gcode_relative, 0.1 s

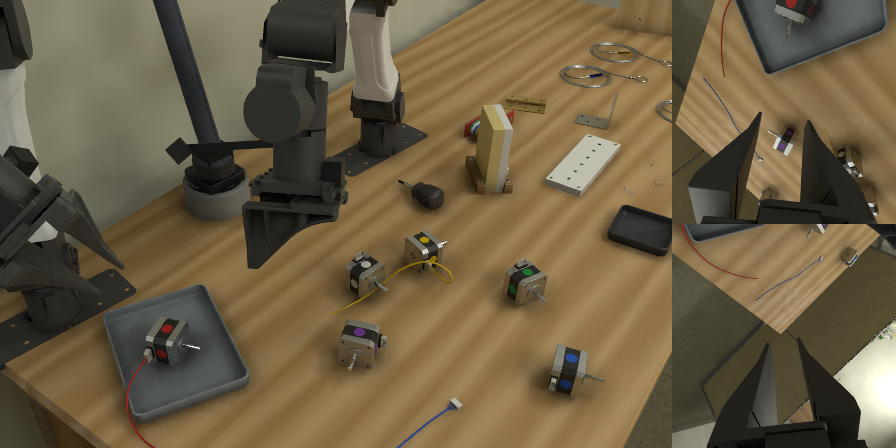R 306 -322 239, 57 40 -72, 8 85 53, 28. L 277 -130 137, 23 -27 -93, -56 75 -36, 45. Camera 792 -503 651, -58 55 -60, 69 72 0

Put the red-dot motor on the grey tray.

M2
